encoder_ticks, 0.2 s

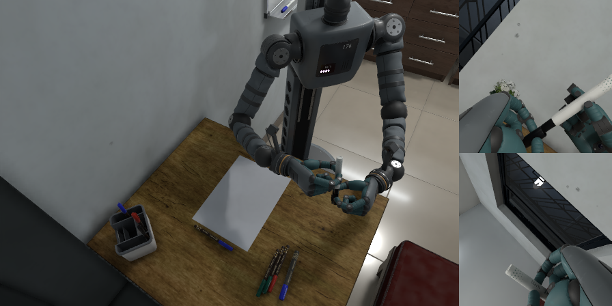R joints 15 34 -1 104 109 -30 17, 519 -151 1003, 26 96 7, 92 -27 28, 1, tips 19 35 106, 18 58 108, 6 45 62, -10 43 56, -22 42 51. L joints 43 0 -38 61 117 -32 -13, 536 -171 921, -19 -98 -6, -94 20 -27, 2, tips 19 -34 106, 18 -58 108, 6 -45 63, -10 -43 56, -22 -42 51. Torso joints 624. Camera 885 -458 1656, -61 6 -79, 20 98 -8
2217,2438,2034,3227,3293,1708,2237,1,19,35,106,18,58,108,6,45,62,-10,43,56,-22,42,51,2541,2049,1616,2743,3383,1679,1900,2,19,-34,106,18,-58,108,6,-45,63,-10,-43,56,-22,-42,51,624

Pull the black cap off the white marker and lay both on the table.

2216,2439,2033,3228,3292,1710,2239,0,21,52,97,22,41,97,6,45,63,-10,43,56,-21,41,51,2543,2048,1617,2739,3384,1677,1899,0,20,-50,97,22,-41,97,6,-44,63,-10,-42,56,-22,-42,51,624
